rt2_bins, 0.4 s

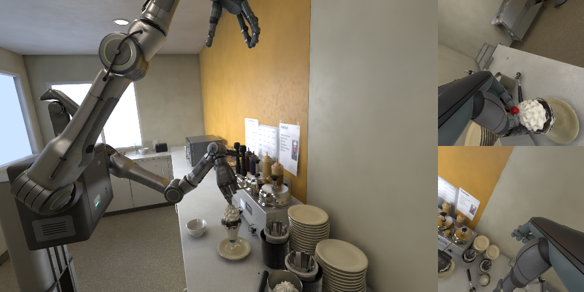R 663 -260 898, 0 0 -100, 100 0 0, 114, tips 18 -13 147, 25 124 148, 5 125 149, -15 125 145, -33 123 122. L 689 -53 276, 28 -4 -96, 24 97 3, 6, tips 18 -38 148, 18 -73 149, 8 -52 82, -12 -49 73, -25 -48 66. Camera 448 -906 712, 23 95 -20, 97 -25 -6

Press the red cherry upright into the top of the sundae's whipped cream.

0 128 128 128 128 128 128 0 128 128 128 128 128 128 128 128 128 128 128 128 128 128 128 128 128 121 128 128 128 255 128 128 128 128 128 128 128 128 128 128 128 128 128 128 128
